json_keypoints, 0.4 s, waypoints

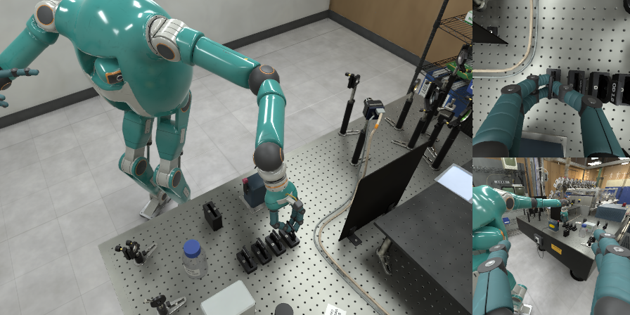R 397 -62 328, -24 96 -11, 97 24 4, 126, tips 0 -75 146, 12 74 147, -12 74 147. L 363 763 66, 11 35 -93, 84 -53 -10, 0, tips 0 8 144, 12 -8 146, -12 -8 146. Camera 893 867 901, -62 -30 -73, -42 91 -3
{"right": {"points": [425.2, -177.7, 341.8, 326.0, -79.6, 325.3, 467.6, -44.2, 331.0], "thumb": [0.0, -74.9, 145.6], "index": [11.5, 73.6, 146.7], "middle": [-11.5, 73.6, 146.7]}, "left": {"points": [349.5, 721.1, 177.7, 371.0, 758.1, 65.1, 354.2, 768.8, 67.2], "thumb": [0.0, 7.7, 144.2], "index": [11.5, -8.1, 145.9], "middle": [-11.5, -8.0, 146.0]}}

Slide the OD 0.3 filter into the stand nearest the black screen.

{"right": {"points": [425.3, -177.6, 341.8, 326.1, -79.5, 325.3, 467.8, -44.2, 330.9]}, "left": {"points": [349.9, 721.3, 171.1, 371.6, 758.2, 58.6, 354.6, 769.0, 60.7], "thumb": [0.0, -18.2, 128.2], "index": [11.5, 13.3, 134.4], "middle": [-11.5, 14.2, 134.4]}}
